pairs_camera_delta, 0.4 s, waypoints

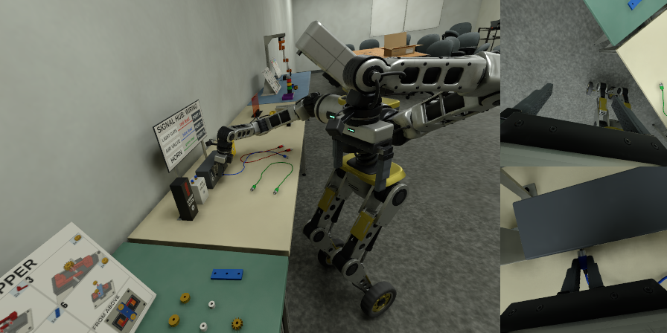R -142 33 1163, -18 83 52, 23 -48 84, 14. L 237 14 532, 14 87 46, -39 -38 84, 110. Base. Camera 599, -14 -87 -46

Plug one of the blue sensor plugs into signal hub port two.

R: position x=-14 y=+1 z=+5 rotation rx=+0.1 ry=-0.4 rz=+0.8 grip=-14 | L: position x=-1 y=+0 z=+0 rotation rx=+0.0 ry=+0.1 rz=-0.1 | base forward=+0 left=+0 turn_left=+0.0
